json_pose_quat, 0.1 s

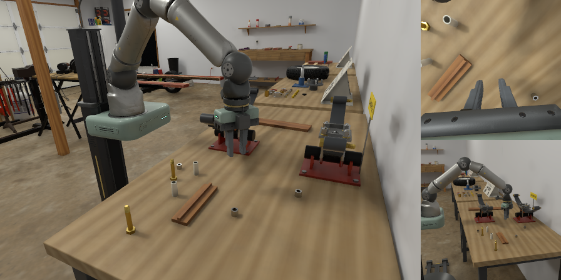R 609 -207 920, 0 0 -100, 69 73 0, 28. Base. Camera 829 -833 1216, -40 84 -37, 91 42 -3
{"arm": {"position": [0.609, -0.207, 0.920], "rotation": [0.002, -0.370, -0.929, -0.002], "gripper": 0.028}, "base": [0.000, 0.000, 0.000]}

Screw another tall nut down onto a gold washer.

{"arm": {"position": [0.626, -0.260, 0.896], "rotation": [0.002, -0.224, -0.975, -0.001]}}
